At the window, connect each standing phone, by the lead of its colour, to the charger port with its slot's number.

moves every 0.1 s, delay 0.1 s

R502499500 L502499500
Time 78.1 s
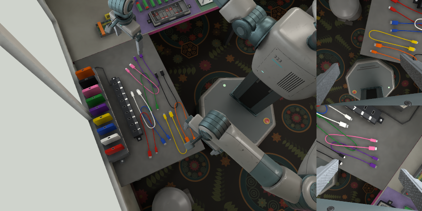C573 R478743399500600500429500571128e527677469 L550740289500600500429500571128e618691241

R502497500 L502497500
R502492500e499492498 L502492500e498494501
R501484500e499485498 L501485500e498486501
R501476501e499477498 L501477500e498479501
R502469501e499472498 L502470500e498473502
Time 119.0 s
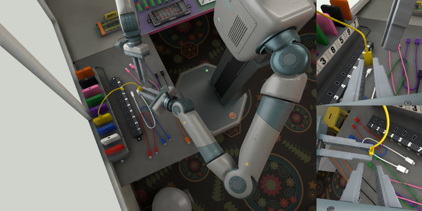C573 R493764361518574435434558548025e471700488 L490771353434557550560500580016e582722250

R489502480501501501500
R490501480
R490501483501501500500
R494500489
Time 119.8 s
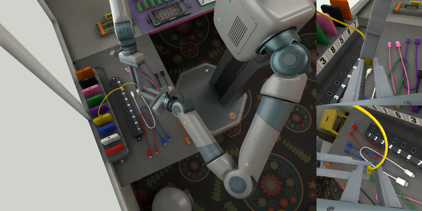C573 R488765353516575436435557550025e469701480 L490771353434557550560500580016e582722250

L501499500
hold
L501499500500499500514
hold
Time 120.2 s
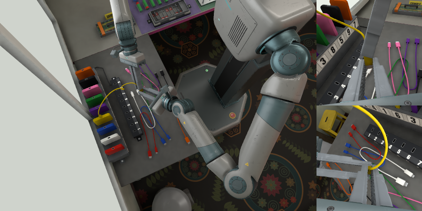C573 R488765353516575436435556551008e469701480 L490771353434557550560500580029e582722249

hold
hold
L502498500
L508493495
L516487489
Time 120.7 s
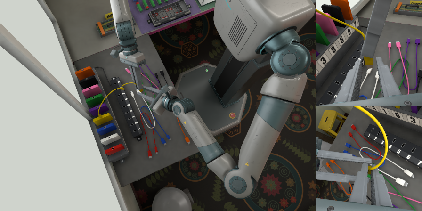C573 R488765353516575436435556551008e469701480 L490770352434557549560500580030e583722249

L525480478500501500500
R501500500 L529476468500501500505
R497503499503503503500 L526478457500502500500
R492507499507507507500 L521483450500503500504
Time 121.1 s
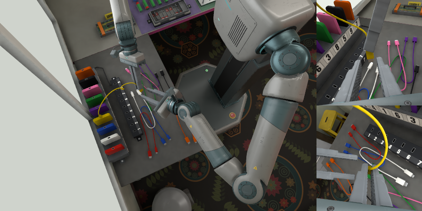C573 R488765353516575436435556551008e469701480 L496765346434557549560500580035e590716244

R488510498510511510500 L514489444499504499500e533441477
R485510497511513512500 L510492443500504499504e527439481
R485510498511513512500 L507494446500504500500e520443486
R486509499510512511500 L506495452500503500500e515450490
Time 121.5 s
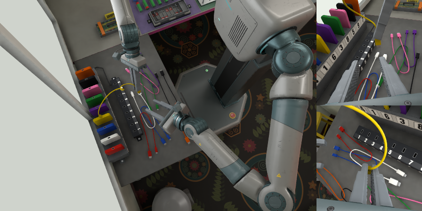C573 R485769353503582443436545562008e467702474 L502761329437557552563500577043e602698236

R488508500510512510500 L505495459500503500500e508456494
R488507500510512509500 L504495467e503461496
R488508500510512509500 L503496474e497466497
R487509500511512509500 L502497483499501500500e496478499
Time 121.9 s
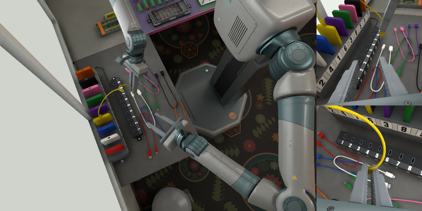C573 R480772352486588454441530575008e466703464 L503760313438557554566500575043e607683233

R486510500512513510500 Le495488499
R482510499513514510500
R480512498514515510500e501500451
R477514496511512508500e502500459
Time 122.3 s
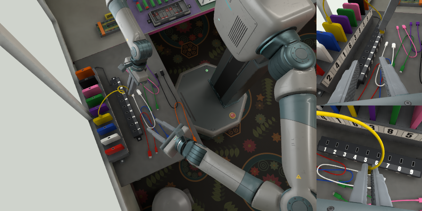C573 R475775352471591469451514586008e465704451 L503759309439557555567500575043e607677233

R477514494508508506500
R477514493
R479512493
R486508495
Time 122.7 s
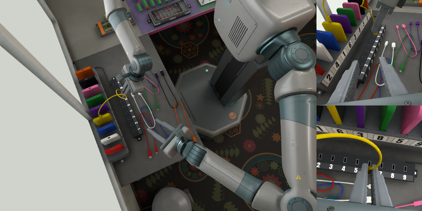C573 R467780350462591483460500592008e465704440 L504759308439557555567500574043e607677233

R493504498
hold
hold
R500499501
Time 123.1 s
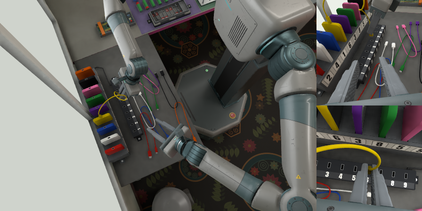C573 R464783348461591483460500592008e465705439 L503759309439557555567500574043e607677233

hold
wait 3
R500499502
hold
hold
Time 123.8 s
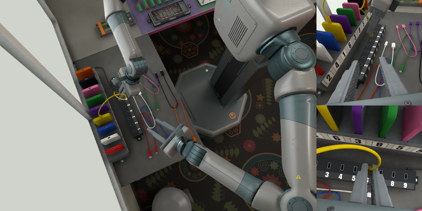C573 R463783348461591483460500592008e465705440 L504759309439557555567500574043e607677233

hold
R501506501
R501513501500501500500
R501516501
R500514501
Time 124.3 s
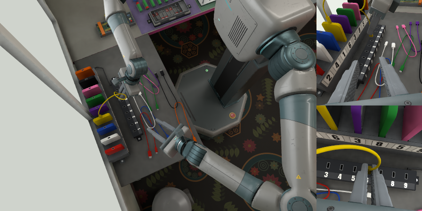C573 R463785348461591484461500592008e466708439 L504759309439557555567500574043e607677233

R500511502
R501509502
R501508502e501502498
R501509502
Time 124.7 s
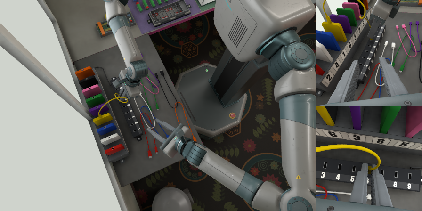C573 R463789348461591484461500592008e467709439 L504759309439557555567500574043e607677233

R501511501
R501513501
hold
R501512502
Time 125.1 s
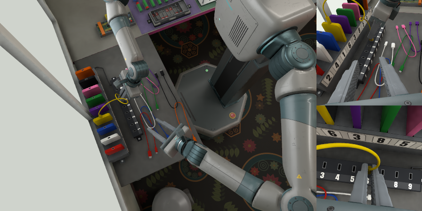C573 R463790348460590483461500592008e467710439 L504759309439557555567500574043e607677233

hold
hold
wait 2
R501503502
R501500502
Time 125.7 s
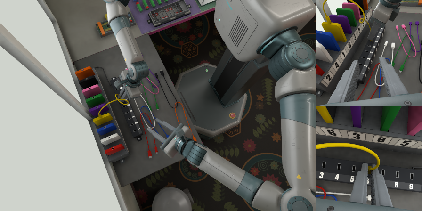C573 R463791348460590483461500592008e467710439 L504759309439557555567500574043e607677233

R501498502
R501497502
hold
hold
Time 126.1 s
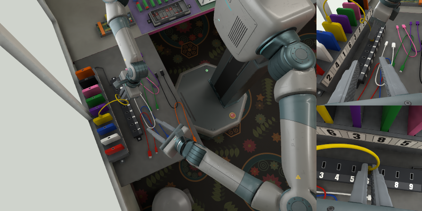C573 R463791348461591484461500592008e467710439 L503759308439557555567500574043e607677233

R501499501
R501500501
hold
R501500502500500500511
hold
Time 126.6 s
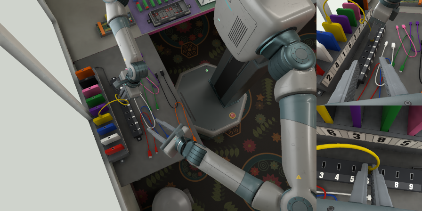C573 R463791348461591484461500592008e467710439 L504759309439557555567500574043e607677233

hold
hold
R501498501 L500500501499500499500
R505490503 L500504497496503496500
R513482506500500500503 L499509493493507492497
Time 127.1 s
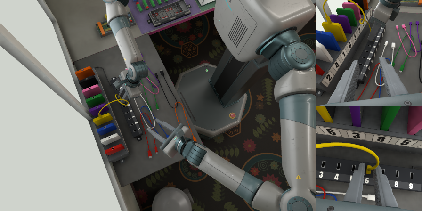C573 R463791349461591484461500592019e467710439 L504759309439558555567500574043e607677233

R526477513e497492503 L499512489490511489500
R539479519500500500503e498495504 L500514487488513488500
R549482527e499499505 L500514485486514488500
R552485534500498500500e500502509 L500515483485514488496
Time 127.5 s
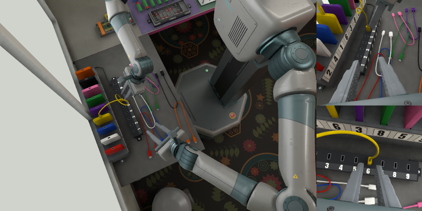C573 R472784352461591483461500592025e466708441 L503764304453570554575500566040e600676233

R541484544501496499500 L499514482484514488500
R526483554501493499503 L499514482484514488500
R507482561501492498500 L499514481483514489500
R495482565502490497500e497475574 L498514481483514490496
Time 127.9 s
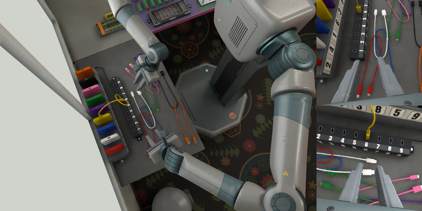C573 R485779366462591482456500590028e465706453 L503769298472584546585500552036e589672236

R488481565502489497500e501468581 L499514480482514491500
R486481565502489497500e507465584 L498513479482514492500
R485481564502489497500e514465586 L498513478482514492500e466496511
R485481564502489498503e522465587 L498513478482513493496e469503513
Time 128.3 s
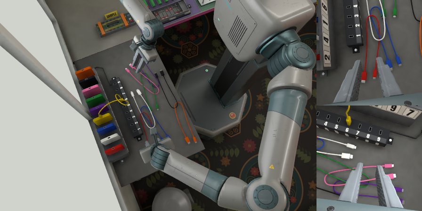C573 R482774385467592479447500585028e466699473 L502773292486593533592500539032e580669239

R485481563502489498500e529467585 L498514479481513494500e469503512
R486482561502490498500e535469580 L497515479481513495500e469502515
R488484551501492498500 L497522479482513496500e471512513
R491488540501494498500 L497529481484512497500e476519511
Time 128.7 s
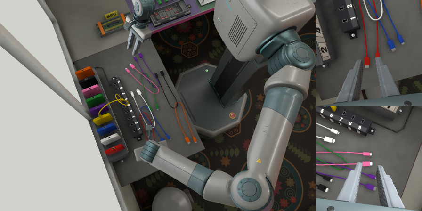C573 R478768406472593477436500577031e475687502 L501778285496599515597500525028e570669243

R495493524501496499500 L498534487489508498500
R498496511 L499532493
L500522497
L501511499
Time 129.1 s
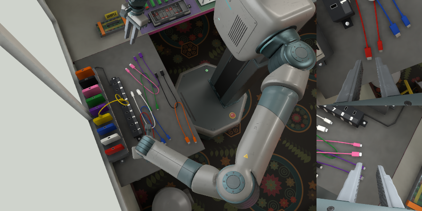C573 R475765417475594476432500573031e484682515 L499789280500600500599500514028e563677246

hold
hold
hold
hold
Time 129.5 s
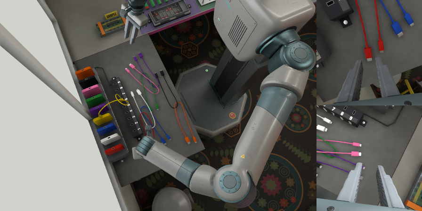C573 R475764417475594477432500573031e484682515 L499791279500600500599500514028e563677247

hold
hold
R501500499
hold
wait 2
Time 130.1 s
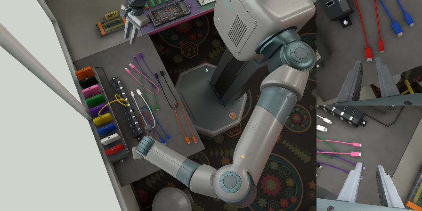C573 R475765417475594477432500573031e483683515 L499791280500600500599500514028e563677246

L501509500500499500500
L501519499500498500500
L502528499
L501530499500497500500
L501525500500498500500
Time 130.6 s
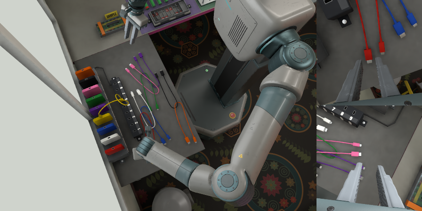C573 R475765417475594477432500573031e483683515 L499796279500600500599500515028e562681247

L501518500
hold
L501504500
hold
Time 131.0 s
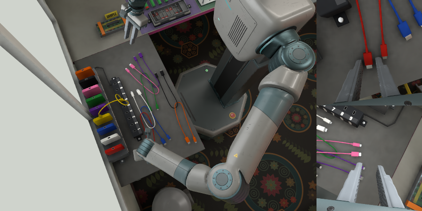C573 R475765417475594477432500573031e483683515 L499804279500600500598500517028e561686248

L501500500500500500472
L501499500
hold
hold
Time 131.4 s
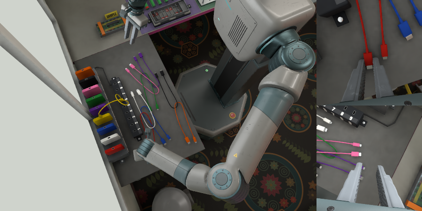C573 R475765417475594477432500573031e483683515 L499804279501600500598499517016e561686249

hold
hold
L501488505e497492501
L502477510e499484499
L502465519503497501500e502479497
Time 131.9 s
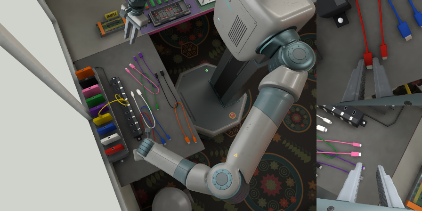C573 R475765417475594477432500573031e483683515 L499802280500600500599500517016e561685248

L503459527508494502500
L503455535512490503500
L503455539516488504500
L503455541518487505500
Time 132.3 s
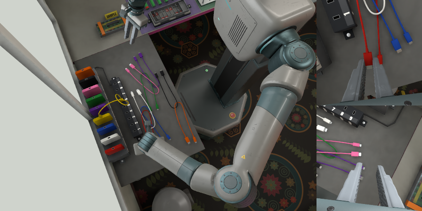C573 R475765417475594477432500573031e483683515 L500789289497600508597500525016e564678246

L503455541518486506500e526491487
L502455541518486507500e526491489
R502499498500500500503 L502455541518486508500e527493489
R504500488 L503455539518486509500e529494489
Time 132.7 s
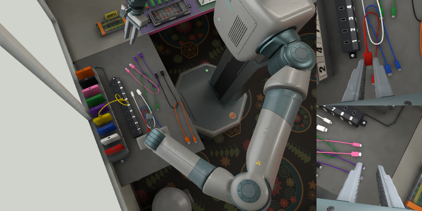C573 R475765417475594477432500573032e483683515 L501773304486595529591500542016e575674241

R508502475499501501505 L503454537517486510500e532496488
R514504459499502501500 L505453533517486510500e532497490
R520506447499503502505 L506453529516486510500
R526507442499503502500 L508453525516486511500
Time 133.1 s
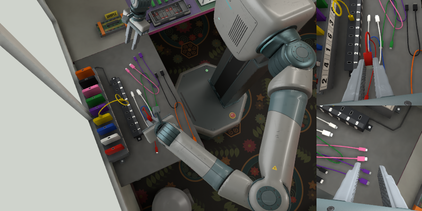C573 R478766405474594476433500575042e475686501 L502757316470585542582501557016e586672237

R530507441499503502505 L510451523515486512500
R532507441498503502500e476525416 L512450521515486513500
R533507442498503502505e482524415 L513450519514486514500
R531507441498503502500e488523415 L513450517514486514500
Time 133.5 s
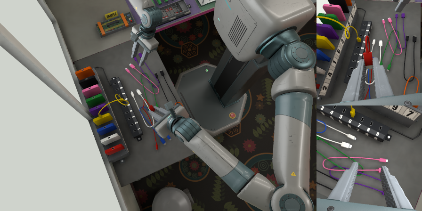C573 R488769385471593476436500577052e465695474 L505741322451572549572501570016e600673234

R530507441498503502505e495523416 L512448516513487514500
R529508440e501522419 L510447513510489511500
R528507440498502501504e507521422 L506446510507492508500
R527507441498503501500e511518425 L503447506504496505500
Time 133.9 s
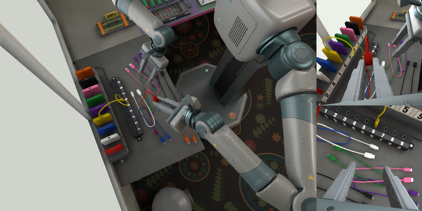C573 R496771367469592476438500579061e464700452 L509726326437560550562501578016e609675232

R526507444498503502503 L501450504
R522505453 L501455503
R518504464499501501500 L501463503
R511502479499501501500 L501475503
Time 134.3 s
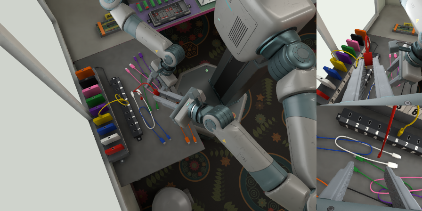C573 R504774347466591476441499581064e468707425 L509709327434556550560500580016e612668233

hold
R502499498 L501495503
R501499500
hold
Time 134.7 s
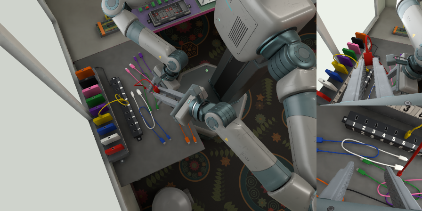C573 R505774345465591476441499581064e470708422 L509706327434556550560500580016e612666233

hold
hold
hold
R500499503 L500499503
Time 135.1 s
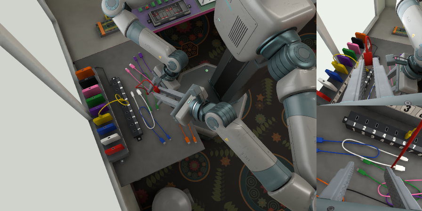C573 R505774345466591476441500581064e470708422 L509706327434556550560500580016e613667233

hold
R500499503 L500499503
hold
hold
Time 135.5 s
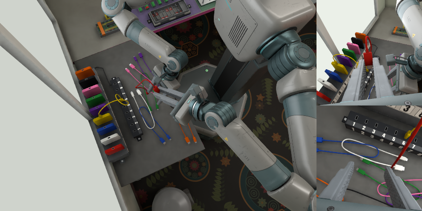C573 R505774345466591476441500581064e469708422 L509706327434556550560500580016e612666233

hold
hold
hold
hold
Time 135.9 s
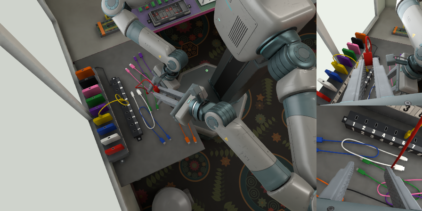C573 R505774345466591476441500581064e469708422 L509706327434556550560500580016e612666233

hold
R499502506499505500494
R497506511499511500487
R495509516500517500500
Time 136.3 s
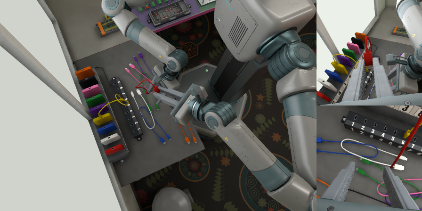C573 R505775346465591476444500583051e470708422 L509706327434556550560500580016e612666233

R494510518500519500493e505514502
R493510518500520500500e504512502
R493511518500520500489e503507501
R490511516500518500500e501505503
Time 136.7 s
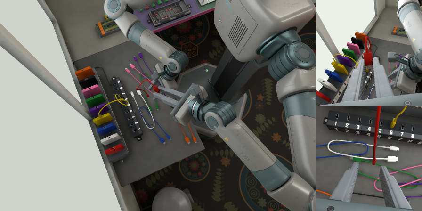C573 R503778351461591484463500593033e471713423 L509706327434556550560500580016e612666233

R486511512500515500493e500504506
R484510507500510500500e499503507
R484508502 L500499502
R489504500
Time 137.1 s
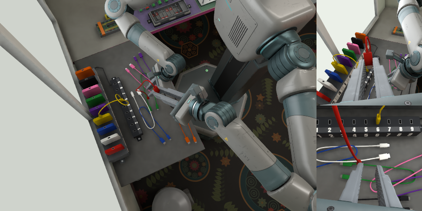C573 R498782355459591491479500598026e471715425 L509706327434556550560500580016e612667233

hold
hold
R500499501500500500474
hold
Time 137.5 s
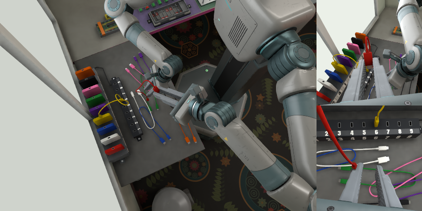C573 R496783354459591491479500598025e471715426 L509706327434556550560500580016e612667233

hold
hold
hold
hold
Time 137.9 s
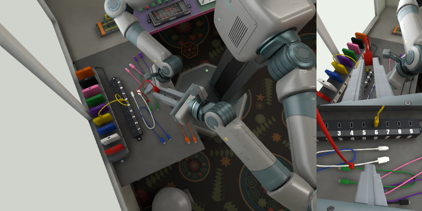C573 R496783354459591491479500598000e471715426 L509706327434556550560500580016e612667233

hold
hold
hold
hold
